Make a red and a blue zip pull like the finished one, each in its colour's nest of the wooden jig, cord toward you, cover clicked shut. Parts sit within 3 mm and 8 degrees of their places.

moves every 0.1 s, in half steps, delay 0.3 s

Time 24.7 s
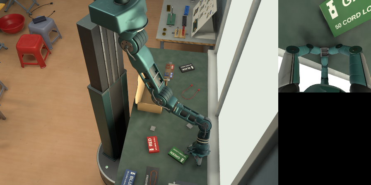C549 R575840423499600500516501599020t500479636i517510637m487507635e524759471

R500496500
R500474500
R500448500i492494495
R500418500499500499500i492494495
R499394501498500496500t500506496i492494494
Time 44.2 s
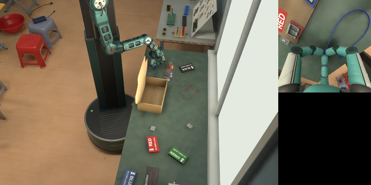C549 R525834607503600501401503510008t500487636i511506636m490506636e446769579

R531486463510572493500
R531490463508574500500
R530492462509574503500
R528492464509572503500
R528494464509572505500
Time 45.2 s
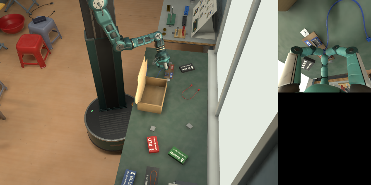C549 R539828588513599502482500598008t500487636i511506636m490506636e468764585

R508510488499520510500
R503510494502510504500
R500506497501504501500
R500502500
hold
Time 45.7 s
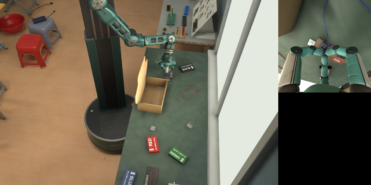C549 R543830583500600500516500599008t500487636i511506636m490506636e483756586

hold
R500512500497496494500t500504497i496496497m504497497
R500524500495494490500i496496497m504497497
R497524500497496492500i496496497m504497497
R499516501i496496497m504497497
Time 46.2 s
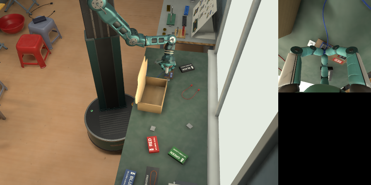C549 R543831583500600500517500599008t500487636i511506636m490506636e483757586

R500512500i496496497m503497497
R501510501t500503498i497497498m503497498
R500508500t500501499i499499499m501499499
Rt500499500i501500500m499500500
Rt500498500i501501500m499501500
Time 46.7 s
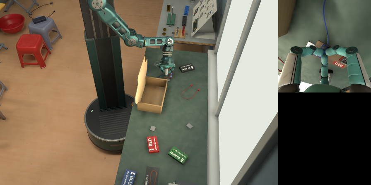C549 R543836583505600498515501599008t500487636i511506636m490506636e482757586

Rt500497500i502501500m498501500
Rt500497500i503502500m497502500
Rt500495500i506504501m494503500
Ri507504501
Ri505503501
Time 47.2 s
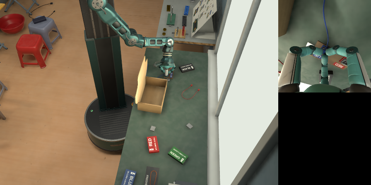C549 R543836583505600498515501599011t500485636i511507636m488507636e482757587

hold
hold
Ri499500500
hold
hold
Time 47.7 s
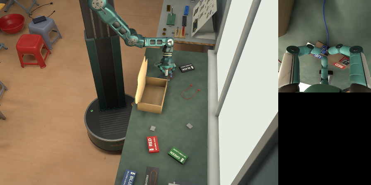C549 R543836583505600498515501599023t500480636i518510636m483510636e482757587

R503480503500496497500
R507464507500490494500t500499500i501501500m499501500
R513462518499478483500
R518468528500466470500
R514474535499454463500
R507480539496444463500
R496488543490438472500
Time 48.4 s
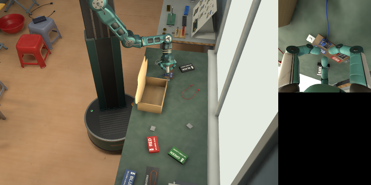C549 R545830585514599499503501600025t500479636i518511636m482510636e477760586

R486494544487436482500
R473498543484434491500
R461500543481434494500
R446502537481434496500
R433504534482436499500
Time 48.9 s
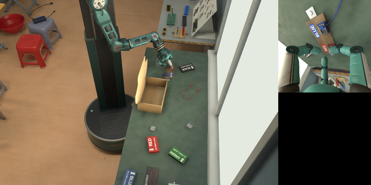C549 R545826597535593506452512587025t500479636i518511636m482510636e457767583

R423508530481436509500
R417510524480440519500
R417514519480444528500
R421516514480452533500
R434518510484462532500
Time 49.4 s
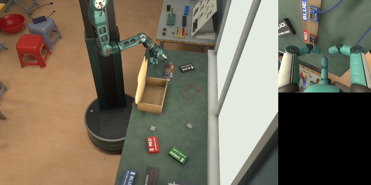C549 R526827607525596508409521536025t500479636i519511636m482510636e438769576

R449516505488474525500
R466516501495484514500
R483514501499492507500
R493510499
hold
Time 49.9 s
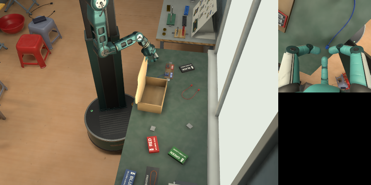C549 R510831609502600500400502505025t500479636i519511636m482510636e436769574

hold
hold
R501514499500498500500t500501500i499500500m501500500
R501530499500496500500t500503499i496498498m503498498
R500532497t500502500i498499500m502499500
R500524500i499499499m501499499
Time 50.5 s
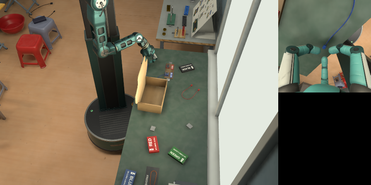C549 R509833609500600500400500503025t500479636i519511636m482510636e436769574

R500514500t500502499i497498498m503498498
Rt500499500i499500500m501500500
Rt500501499i497499499m502499499
Rt500501501i500500502m500500502
Rt500504501i497498502m503498502
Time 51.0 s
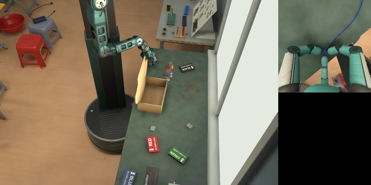C549 R509839608500600500400500501019t500482636i516509635m484509635e436769574

Rt500504501i497498501
Rt500504500i496498500m504498500
Rt500504500i495497500m505497500
Rt500504500m505497500
Rt500500499i499499498m502499498
Rt500502498i496498496m504498496
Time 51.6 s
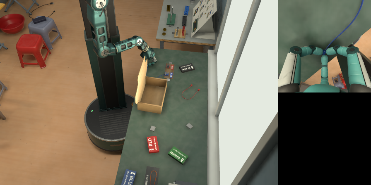C549 R509839608500600500400500501010t500487636i511507637m488507637e436769574

Rt500502497m504498495
Rt500503498
Ri495497497m504497497
hold
hold
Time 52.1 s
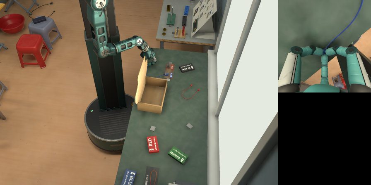C549 R509839608500600500400500501008t500487636i511506636m490506636e436769574

R508484500500502497500
R521466501503508494500
R544460500508522486500
R564464496512534475500
R579470491517546470500
R587476485521556468500
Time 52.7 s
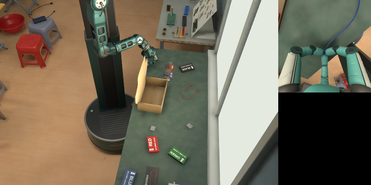C549 R512835608503600502400503505008t500487636i510506636m489506636e436769574

R588482481522564477500
R584484477519568488500
R571488473518568495500
R560490468518568501500
R545494466519570504500
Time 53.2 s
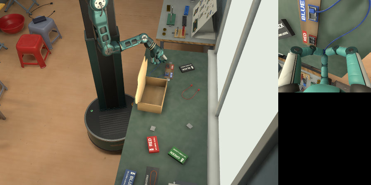C549 R536827604530595509422519559008t500487636i510506636m490506636e447769580

R533496462519570506500
R518498460515568516500
R507500460511564526500
R499504463504558534500
R490510466501548537500
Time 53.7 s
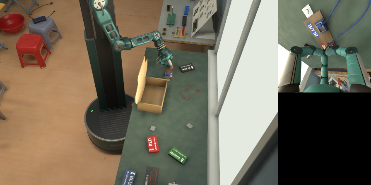C549 R547826594530595505473503596008t500487636i510506636m490506636e464765585

R486512474500536533500
R484512482498526526500
R488512489499516516500
R491512495500508506500
Ri496496496m504497497
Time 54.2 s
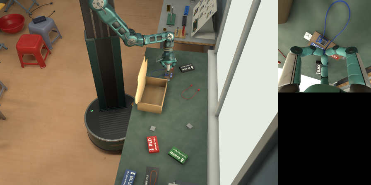C549 R545829587505600500511499599008t500487636i510506636m490506636e480758587

hold
R500500500500500500500
hold
R500502500
R500512500499498499500
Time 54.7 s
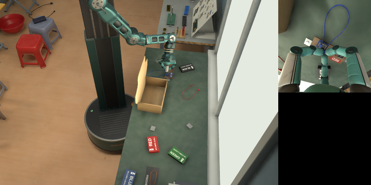C549 R543830586500600500517500599008t500487636i510506636m490506636e484756588

R500524500496498496500
R499524501
R499516501
R501512501i496496496m503497498
R500510500i497497497m503498498
R500506500t500501499i499499499m501499499
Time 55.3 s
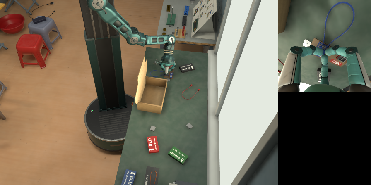C549 R543834586502600498516502599008t500487636i510506636m490506636e485755588

Rt500499500i501500500m499500500
Rt500498500i501501500m499501500
Rt500497500i502501500m498501500
Rt500497500i503502500m497502500
Rt500495500i506503500m495503500
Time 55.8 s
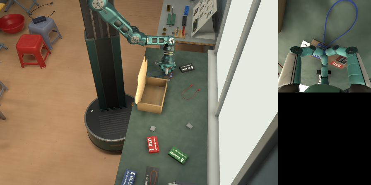C549 R543836586502600498516502599008t500486636i510506636m489506636e486754589

hold
Rm497502500
hold
hold
hold
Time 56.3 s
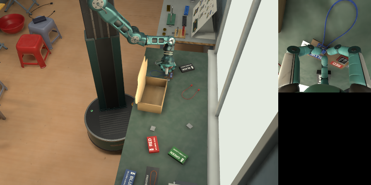C549 R543836586502600498516502599021t500481636i516509636m484509636e486754589

hold
R501476499500502497500
R506450497503504494500t500497500i503502500m497502500
R514440491509516481500t500492500i508504500m492504500
R526442486514528470500t500490500i509505500m491505500
R539458484517544467500
R549474485520554470500
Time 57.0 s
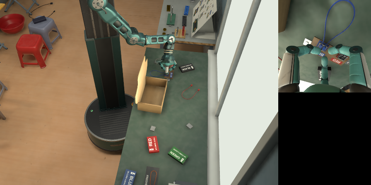C549 R544830586506600499519499598026t500478636i518511636m482510636e481758587

R556486487523560478500
R558492488522564485500
R555494485522564491500
R547494481524564495500
R543492474525564496500
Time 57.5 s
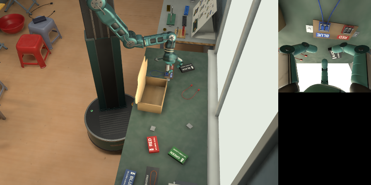C549 R555821582531595507553477581044t500469636i526515636m474515636e482758583

R540492469525564499500
R534490463524562500500
R527488462523556502500
R520490467518544501500
R512492475513530501500
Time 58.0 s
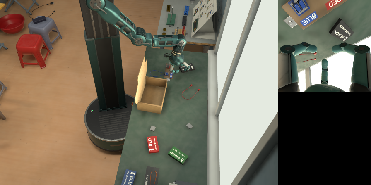C549 R569819575540591505588460525044t500469636i526515636m474515636e498746576

R504496487507514501500
R501498496
R500500500500500500500
hold
hold
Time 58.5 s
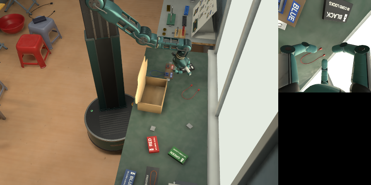C549 R573817569541591504591460493044t500469636i526515636m474515636e502742571

B506500500
B515500501
B527500502
B537500503
B547500503
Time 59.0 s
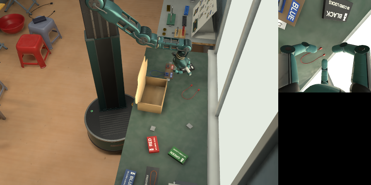C549 R573817567541591504591460493044t500469636i526515636m474515636e502742568

B554500504
B560500504
B565500505
B567500505
B568500505
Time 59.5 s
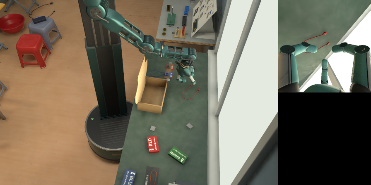C549 R579817543541591504591460494044t500469636i526515636m474515636e507742544

B566500504
B563500504
B558500504
B551500504
B543500503
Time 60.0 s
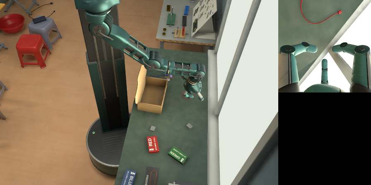C549 R586818510540591505591460495044t500469636i526515636m474515636e515742510

B533500503
B523500502
B511500501
hold
hold
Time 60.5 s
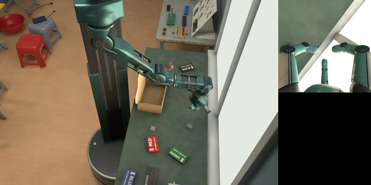C549 R591818490540591506592460496044t500469636i526515636m474515636e520742490

hold
hold
hold
R490502490504512504500 B500500500
R477502487512528508500
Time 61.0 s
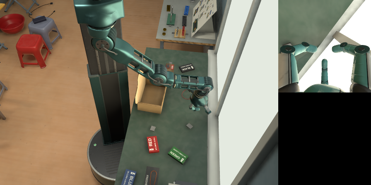C549 R591817491540591506591460496044t500469636i526515636m474515636e520742490

R461504483516542512500
R448506477519552515500
R437508471520560516500
R430508470519562518500
R422508472516564518500
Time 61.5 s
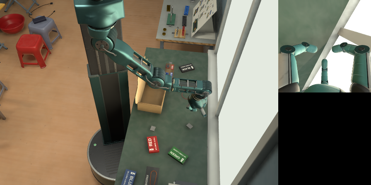C549 R583818487534594505589469467044t500469636i526515636m474515636e515746486

R417510475515564516500
R411510475515566516500
R407510474512566517500
R403512473509566517500
R399514474509566517500
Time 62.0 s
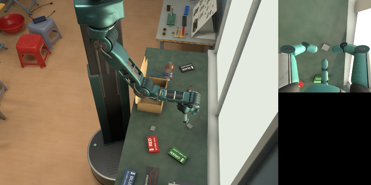C549 R562821480521598503557490418044t500469636i526515636m474515636e496759481

R394516476506566517500
R392518479505566515500
R397522481502560513500
R406526484500550511500
R426528489499538510500
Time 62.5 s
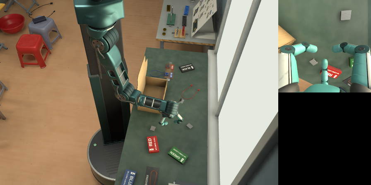C549 R534825473508600501499501400044t500469636i526515636m474515636e470768485

R447528492499528507500
R470524497499516504500
R486520498500506503500
R496512499
hold
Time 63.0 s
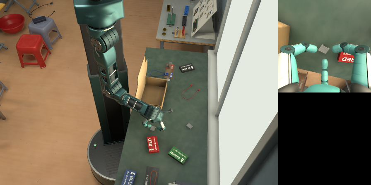C549 R516831470501600500467501406044t500469636i526515636m474515636e456769493

hold
R496516502499500501500i498499500m502499500
R493532505499502501500t500499501i499499500
R494534503t500502499i496498498m504498498
R497526500t500503500i499499500m501500500
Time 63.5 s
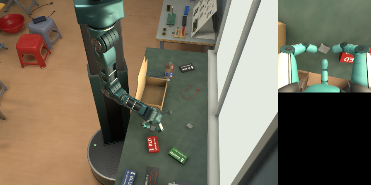C549 R515834470500600500466500406043t500469636i526515636m474515636e456769493

R499514499t500502499i497498499m503499499
Rt500501501i501500501m499501501
hold
Rt500502501i499499501m501499501
Rt500505500i496498501m504498501
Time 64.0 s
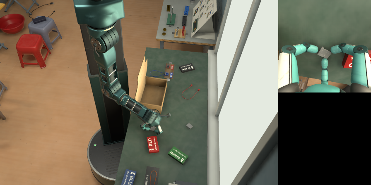C549 R514840471500600500465500406039t500472637i524514636m476514636e456769493

Rt500505500
Rt500504500i496498500m504497500
Rt500503500i495497500m505497500
Rt500499499i499499499m501499499
R500502500t500501498i496498497m504498497
Ri495497496m505497496
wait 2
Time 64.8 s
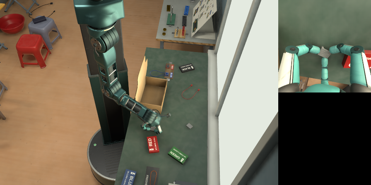C549 R514840471500600500465500406029t500477637i520512638m480512638e456769493

R506478500500500497500
R514454499497502492500
R535444500495508479500
R558446502493514463500
R581452501491516451500
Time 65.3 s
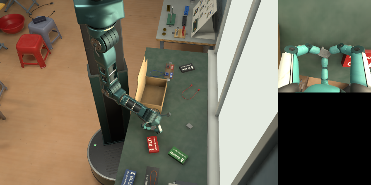C549 R515837471501600499465500406029t500477635i520512637m480512637e456769493

R591458499491518442500
R586466498494518445500
R573474497495514452500
R555482496497510465500
R537490499499506475500
